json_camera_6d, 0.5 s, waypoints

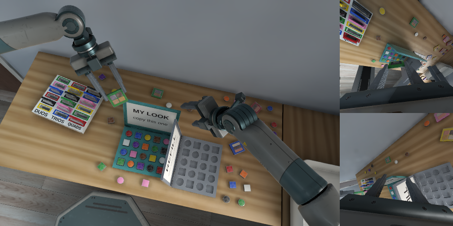R 74 6 824, -41 -5 91, 54 79 28, 70. L -193 -71 786, 29 68 67, 91 -42 5, 57. Camera 978, 7 -37 -93
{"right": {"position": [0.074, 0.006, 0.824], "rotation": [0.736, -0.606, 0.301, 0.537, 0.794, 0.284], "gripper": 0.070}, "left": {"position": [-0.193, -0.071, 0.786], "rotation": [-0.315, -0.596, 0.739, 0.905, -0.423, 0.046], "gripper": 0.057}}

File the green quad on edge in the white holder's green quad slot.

{"right": {"position": [0.199, 0.008, 0.910], "rotation": [0.735, -0.611, 0.295, 0.628, 0.777, 0.045], "gripper": 0.070}, "left": {"position": [-0.298, -0.060, 0.819], "rotation": [-0.013, -0.825, 0.564, 0.993, -0.077, -0.089], "gripper": 0.051}}
